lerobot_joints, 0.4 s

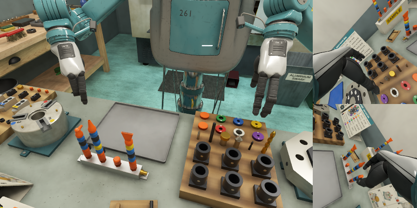R joints 43 44 -27 103 61 -79 -5, 509 -249 237, 1 0 -100, 80 61 1, 21, tips 15 22 124, 15 73 125, 6 44 70. L joints 39 40 -37 134 31 -105 53, 417 193 248, 0 0 -100, -100 0 0, 96, tips 15 12 123, 21 -106 124, 4 -106 125. Torso joints 430. Base. Camera 844 65 533, -74 -23 -63, -28 96 -2
{"right_j1.pos": 42.6, "right_j2.pos": 43.8, "right_j3.pos": -27.4, "right_j4.pos": 102.9, "right_j5.pos": 61.3, "right_j6.pos": -78.7, "right_j7.pos": -4.9, "right_grip.pos": 22, "right_thumb_x.pos": 14.5, "right_thumb_y.pos": 21.8, "right_thumb_z.pos": 124.1, "right_index_x.pos": 14.7, "right_index_y.pos": 72.7, "right_index_z.pos": 125.3, "right_middle_x.pos": 6.3, "right_middle_y.pos": 43.6, "right_middle_z.pos": 69.8, "left_j1.pos": 39.1, "left_j2.pos": 39.6, "left_j3.pos": -36.5, "left_j4.pos": 134.2, "left_j5.pos": 31.5, "left_j6.pos": -104.9, "left_j7.pos": 53.2, "left_grip.pos": 100, "left_thumb_x.pos": 15.2, "left_thumb_y.pos": 12.0, "left_thumb_z.pos": 123.1, "left_index_x.pos": 21.2, "left_index_y.pos": -105.7, "left_index_z.pos": 124.2, "left_middle_x.pos": 4.1, "left_middle_y.pos": -106.2, "left_middle_z.pos": 125.3, "t1.pos": 430.4, "forward.pos": 0.0, "left.pos": 0.0, "turn_left.pos": 0.0}

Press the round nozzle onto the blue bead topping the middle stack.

{"right_j1.pos": 25.5, "right_j2.pos": 58.1, "right_j3.pos": -17.0, "right_j4.pos": 115.4, "right_j5.pos": 69.3, "right_j6.pos": -72.8, "right_j7.pos": -4.9, "right_grip.pos": 23, "right_thumb_x.pos": 14.7, "right_thumb_y.pos": 21.6, "right_thumb_z.pos": 124.1, "right_index_x.pos": 14.7, "right_index_y.pos": 72.7, "right_index_z.pos": 125.2, "right_middle_x.pos": 6.3, "right_middle_y.pos": 43.6, "right_middle_z.pos": 73.0, "left_j1.pos": 39.1, "left_j2.pos": 39.6, "left_j3.pos": -36.6, "left_j4.pos": 134.1, "left_j5.pos": 31.4, "left_j6.pos": -104.9, "left_j7.pos": 53.2, "left_grip.pos": 100, "left_thumb_x.pos": 15.2, "left_thumb_y.pos": 12.0, "left_thumb_z.pos": 123.1, "left_index_x.pos": 21.2, "left_index_y.pos": -105.7, "left_index_z.pos": 124.2, "left_middle_x.pos": 4.1, "left_middle_y.pos": -106.2, "left_middle_z.pos": 125.3, "t1.pos": 430.4, "forward.pos": 0.0, "left.pos": 0.0, "turn_left.pos": 0.0}
